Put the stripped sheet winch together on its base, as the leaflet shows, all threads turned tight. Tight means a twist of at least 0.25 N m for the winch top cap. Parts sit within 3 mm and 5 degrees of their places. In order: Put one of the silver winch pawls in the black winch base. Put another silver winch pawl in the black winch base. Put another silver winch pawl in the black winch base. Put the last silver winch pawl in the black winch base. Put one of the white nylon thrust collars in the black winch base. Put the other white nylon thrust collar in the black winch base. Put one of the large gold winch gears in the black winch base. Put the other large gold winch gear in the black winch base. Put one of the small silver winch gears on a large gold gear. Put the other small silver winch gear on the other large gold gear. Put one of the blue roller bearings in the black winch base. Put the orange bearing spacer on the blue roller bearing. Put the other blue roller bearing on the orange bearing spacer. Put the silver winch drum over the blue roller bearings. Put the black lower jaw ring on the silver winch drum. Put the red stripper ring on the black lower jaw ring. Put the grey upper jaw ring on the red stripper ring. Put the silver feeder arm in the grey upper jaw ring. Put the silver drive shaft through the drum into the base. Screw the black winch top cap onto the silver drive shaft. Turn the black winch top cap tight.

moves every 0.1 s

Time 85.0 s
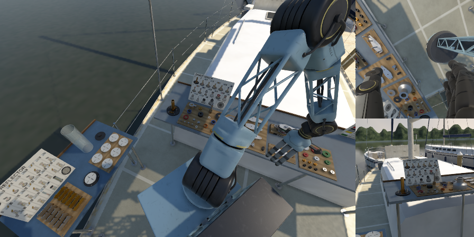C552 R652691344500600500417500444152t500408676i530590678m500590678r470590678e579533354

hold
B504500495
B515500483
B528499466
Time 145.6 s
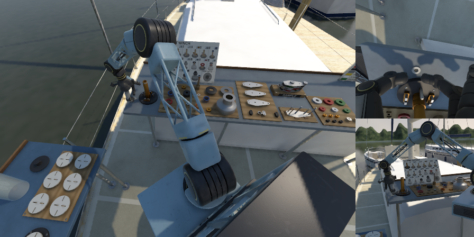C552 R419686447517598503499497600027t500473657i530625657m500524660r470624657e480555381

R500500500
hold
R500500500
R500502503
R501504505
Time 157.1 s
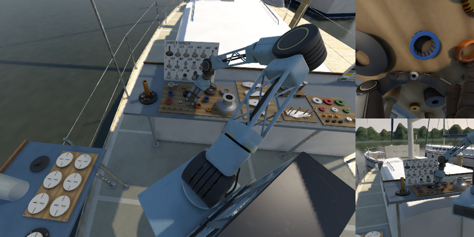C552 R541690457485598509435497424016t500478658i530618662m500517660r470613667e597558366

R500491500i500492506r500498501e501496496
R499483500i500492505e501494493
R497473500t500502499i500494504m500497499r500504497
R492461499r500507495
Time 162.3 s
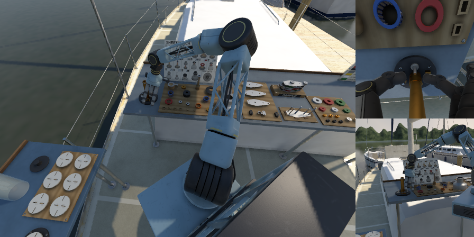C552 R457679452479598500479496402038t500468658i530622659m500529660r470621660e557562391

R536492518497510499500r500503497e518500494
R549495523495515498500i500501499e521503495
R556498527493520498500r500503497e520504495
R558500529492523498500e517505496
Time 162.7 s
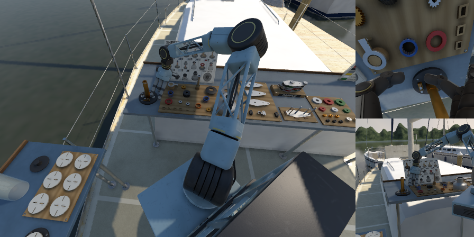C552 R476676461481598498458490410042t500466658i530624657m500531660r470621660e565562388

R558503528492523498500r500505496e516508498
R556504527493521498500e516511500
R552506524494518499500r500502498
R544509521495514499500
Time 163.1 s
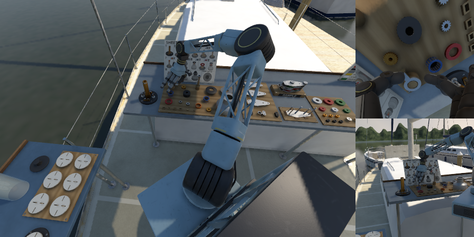C552 R501678472481598492432481429042t500466658i530625657m500531660r470625657e573567388

R534511517497510499500
R524512512498506500500
R515510507499503500500
R506505503
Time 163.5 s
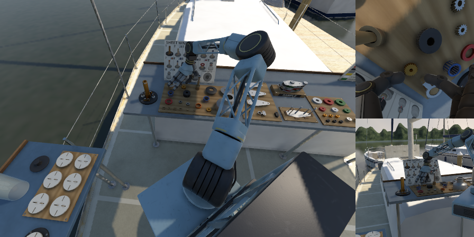C552 R512683478480598490425479437042t500466658i530625657m500531660r470624657e575572389

R500501500
hold
hold
R499506500
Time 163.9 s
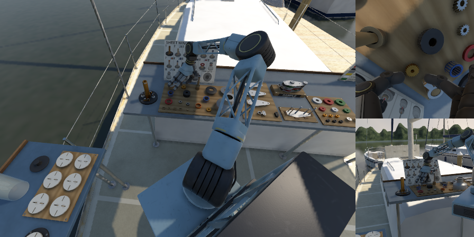C552 R512683478481598491425479437042t500466658i530625657m500531660r470624657e575572389

R499513501
R499515501
R500512500
R500508499
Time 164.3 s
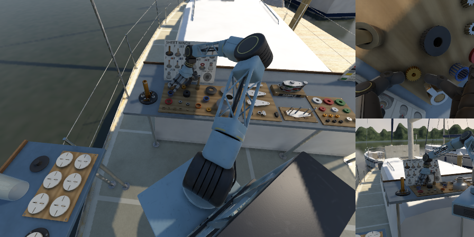C552 R512688478481598491425479437042t500466658i530625657m500531660r470624657e575575391

R500505500
R500503500
hold
hold
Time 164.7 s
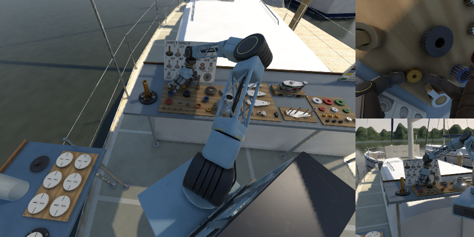C552 R512689478481598491425480437041t500467657i530625657m500531660r470624657e575575391

Rt500504501m500496500
Rt500505501m500495500
Rt500505501m500495500
Rt500504500m500495500
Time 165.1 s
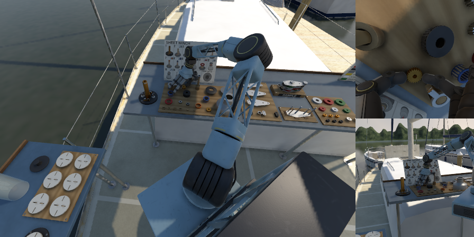C552 R512689479481598491425480437032t500470658i530625657m500526660r470624657e575575391

Rt500503500m500495500
Rt500503500m500495500
Rt500500499m500498499
Rt500502499i500495504m500494497r500496504
Rt500505498i500493506m500490495r500493506
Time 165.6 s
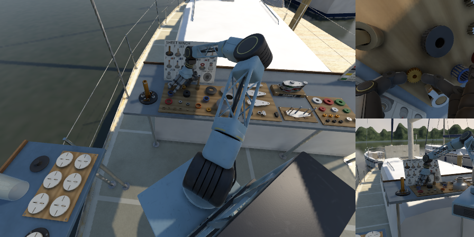C552 R512689478481598491425480437030t500471657i530623658m500524660r470624658e575575391

Ri500492506m500489495r500493506
R500501500t500507498i500492506m500488495r500492506
R500500500i500492506r500492506
R500498499i500492505r500492506
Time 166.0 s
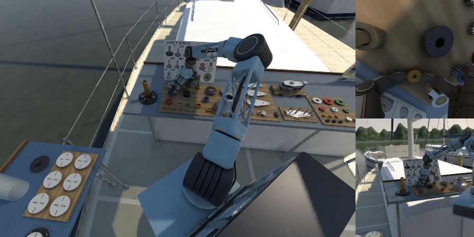C552 R512689478481598491425480437030t500471657i530613666m500524660r470614666e575575391

R500496499i500492505r500492505
R499491499i500492505r500493505
R497483499i500492505r500495503e501493496
R490476494500497500500i500492505r500496502e498488495
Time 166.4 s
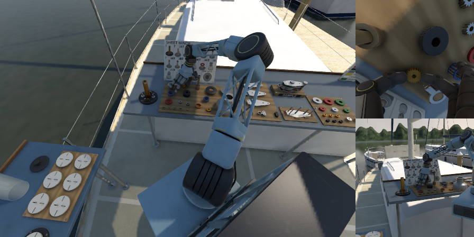C552 R512686478481598491425479437028t500471658i530604672m500523660r470606672e575573390

R479471487500492500500i500492504r500499500e494484495
R465472480501487500500r500498501e488482496
R454475474501483500500r500496502e483483498
R447480470500480500500e480488502
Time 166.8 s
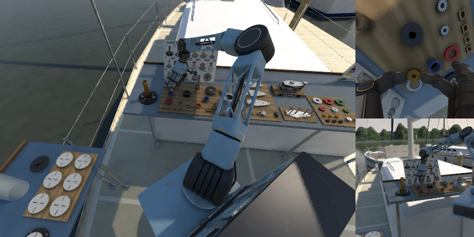C552 R498674470482598489437480425028t500471658i530596676m500523660r470602673e571565388

R443484469500478500500e477492505
R443492470500478500500i500499500r500497501e475497508
R443498472500479500500e473502511
R448504476500482500500r500497501e473505512
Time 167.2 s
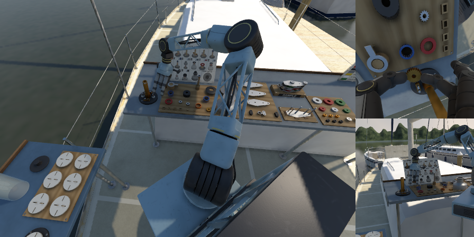C552 R477670459487598485462481410028t500471658i530595676m500523660r470598675e560563391

R455509481500486501500r500497501e475508512
R465513487500490501500e480510511
R475516493500494501500e484511510
R485513498e490509507
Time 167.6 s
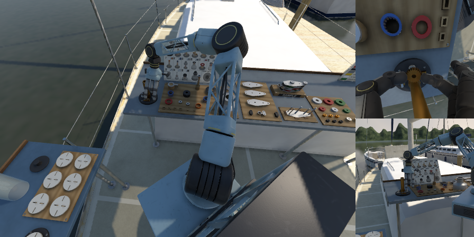C552 R458675451489598483481481404028t500471658i530595676m500523660r470595676e550567396

R494506499e496504503
R500501500e500501501
Re501500500
hold
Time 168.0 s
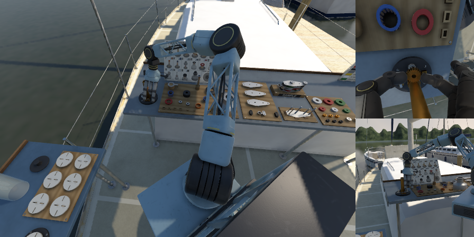C552 R456677451489598482481481404028t500471658i530595676m500523660r470595676e549568397

R498500499504500499500
R495502497510500498500
R494504497511500498500
R498505499
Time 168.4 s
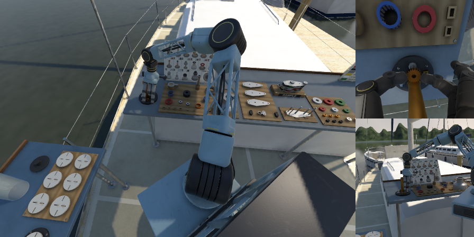C552 R455678451491599493481492402028t500471658i530595676m500523660r470595676e547563394

R500506500
R500506500
R500507499501500502500
R501509500501500505500
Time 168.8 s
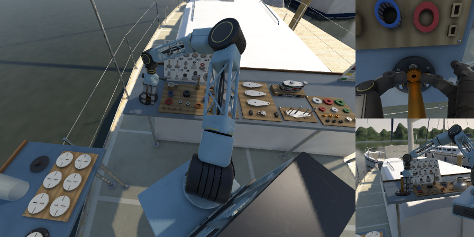C552 R455681450491599495481493402028t500471658i530595676m500523660r470595676e548563394

R501511500501500508500
R501512500502500510500e525513501
R501510500502500508500e520511501
R500505500e510506500
